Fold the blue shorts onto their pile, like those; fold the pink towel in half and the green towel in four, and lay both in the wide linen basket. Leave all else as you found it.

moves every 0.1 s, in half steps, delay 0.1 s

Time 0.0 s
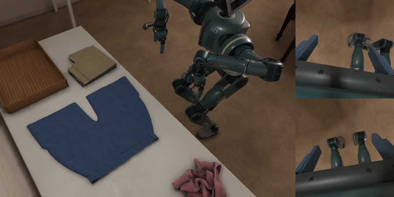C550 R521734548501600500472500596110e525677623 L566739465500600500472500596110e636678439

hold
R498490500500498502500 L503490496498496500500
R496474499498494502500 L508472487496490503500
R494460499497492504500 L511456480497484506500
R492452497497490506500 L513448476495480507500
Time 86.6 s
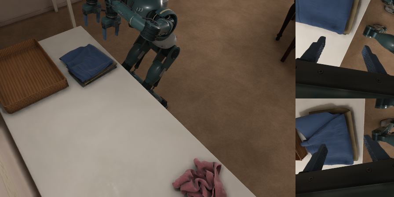C550 R416723590489599489570516570080e400664667 L449723556489599489570516569080e507678508

B500506500
B500508500
B501509500
B501511500
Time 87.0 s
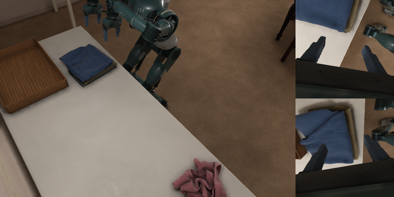C550 R418723588489599489570516570080e401665666 L451723554489599489570516569080e509678506

B500512500
B500513500
B500514500
B501516500
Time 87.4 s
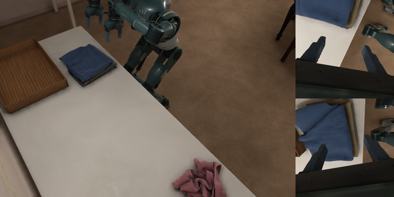C550 R421723583489599489570516570080e405664660 L455723549489599489570516569080e512678501

B501518500
B501519500
B500520499
B500521499
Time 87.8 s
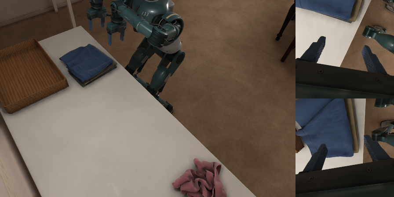C550 R426723576489599489570516569080e410665654 L459723542489599489570516569080e517678494

B500523500
B501524500
B501525500
B501526500
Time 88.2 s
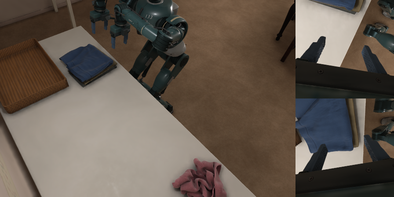C550 R432723568489599489570516569080e416664646 L465723534489599489570516569080e523678486

B501528500
B501529500
B501530500
B501530500
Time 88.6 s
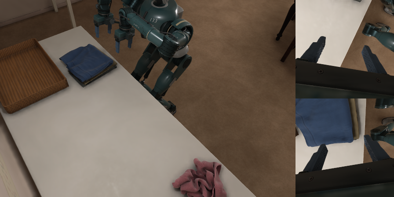C550 R438723560489599489570516569080e421664639 L471723526489599489570516569080e528678479

B501532499
B500533499
B500534500
B501534500
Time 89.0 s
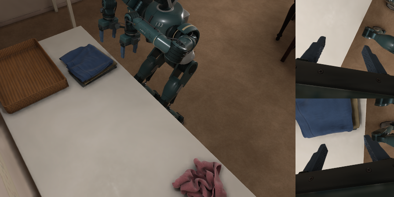C550 R446723549489599489570516569080e429664628 L479723515489599489571516569080e536678468

B502535500
B501536500
B501537500
B501538500
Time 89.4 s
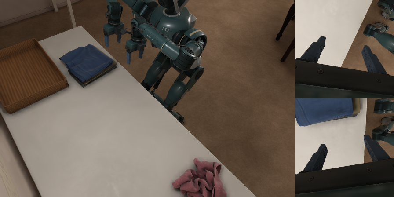C550 R456723535489599489570516569080e440665613 L489723501489599489571516569080e547678453

B501539500
B501539499
B501539499
B501540500
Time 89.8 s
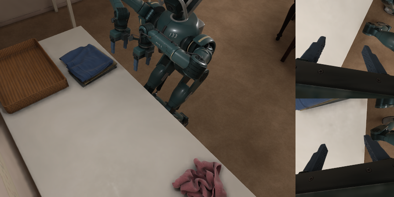C550 R466723522489599489571516569080e450664599 L499723488489599489571516569080e556678439

B501541500
B501541500
B501541500
B501541500
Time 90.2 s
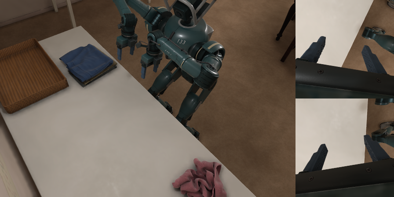C550 R475723509489599489570516569080e458664589 L508723475489599489571516569080e564678429

B501542499
B502542499
B502542500
B501542500
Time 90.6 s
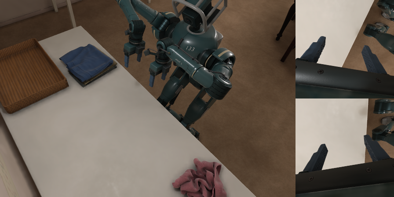C550 R486723493489599489571516569080e471664571 L519723459489599489571516569080e577678411

B501542500
B501543500
B501543500
B501542499
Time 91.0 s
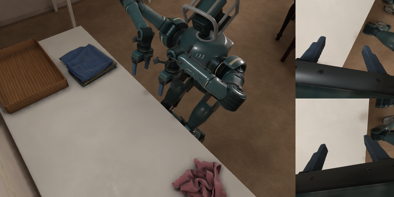C550 R495723480489599489571516569080e479664560 L529723446489599489571516569080e585678400

B501542499
B501542500
B501542500
B501541500
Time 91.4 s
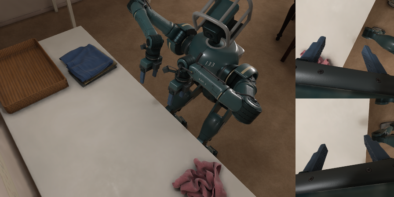C550 R507723464489599489571516569080e492664542 L540723430489599489571516569080e598678382

B501541499
B501540500
B502540500
B502539500
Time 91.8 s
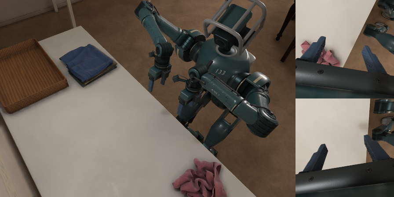C550 R517723450489599489571516569080e502664528 L550723416489599489571516569080e608678368

B501539499
B501539499
B501538500
B501537500
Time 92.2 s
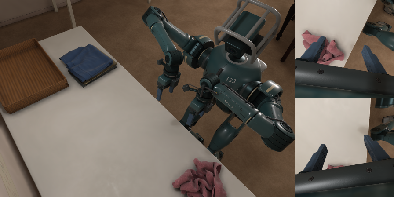C550 R526723439489599489571516569080e509664518 L559723404489599489571516569080e615678358

B501536500
B501535500
B501534500
B501534500
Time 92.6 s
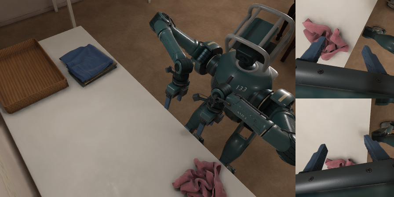C550 R536723425489599489571516569080e520664503 L569723390489599489571516569080e626678342

B501533500
B501532500
B501531499
B500530499
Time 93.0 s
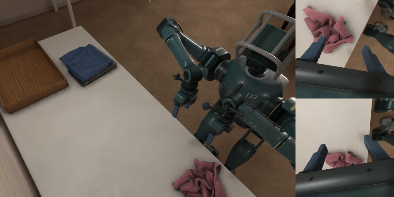C550 R543723415489599489571516569080e526664494 L576723381489599489571516569080e632678334

B500529500
B501528500
B501526500
B501525500
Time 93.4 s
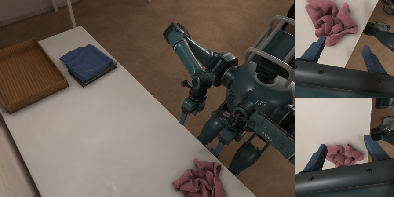C550 R550723405489599489571516569080e534664484 L583723371489599489571516568080e639678323

B501524500
B501523500
B500522500
B500520500
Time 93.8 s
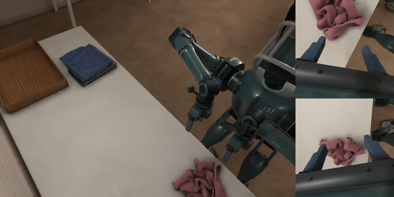C550 R556723396489599489571516569080e541664474 L589723362489599489571516569080e646678313

B500519499
B501517499
B501516500
B501515500
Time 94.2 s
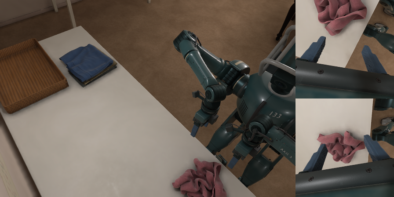C550 R560723391489599489571516569080e545664469 L593723356489599489571516568080e650678308

B500514500
B500512500
B500510500
B500509500
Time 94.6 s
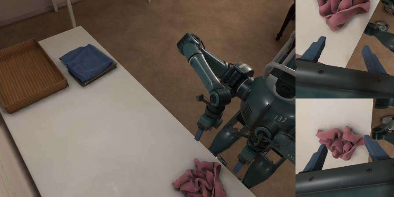C550 R563723386489599489571516569080e548664464 L596723352489599489571516568080e653678304

B500508500
B500506500
B500504500
B500503500
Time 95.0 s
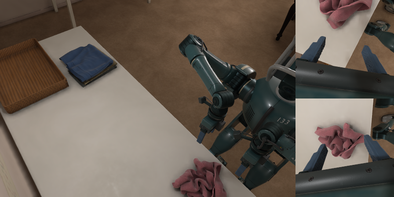C550 R565723384489599489571516569080e550664462 L598723349489599489571516568080e655678301

hold
hold
hold
L497506496500492500490
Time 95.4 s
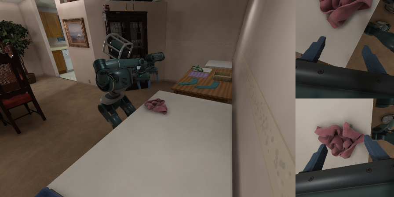C526 R489608508514599494409516538080e424550463 L508608552514599494409516538080e530563624

L509512498499486502500
L511514497499482502500
L513516497499478502500
L515518498499476504500
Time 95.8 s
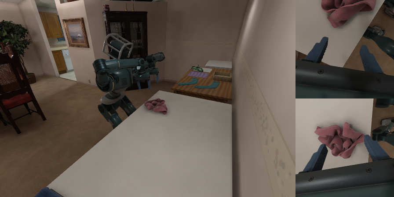C526 R489608508514599494409516538080e424550463 L510610552514599495405515528070e530564624

L518520497499474504500
L518522497499470504500
L518524495499468504500
L520524495499468504500
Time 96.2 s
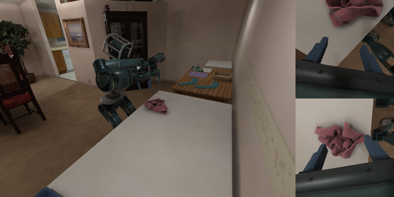C526 R489608508514599494409516538080e424550463 L514616551512599497401512505070e531566623

L520524495499466504500
L522526496499466504500e502504501
L522528496499464504500
L522528496499464504500
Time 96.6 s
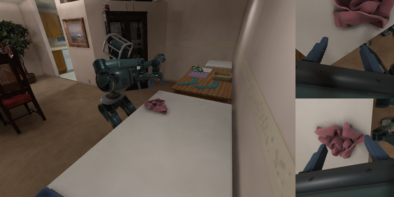C526 R489608508514599494409516538080e424550463 L518621550509600499402509480070e532568623

L520528495499464504500
L523526494499464504500
L523526494499464504500
L520526495499464504500
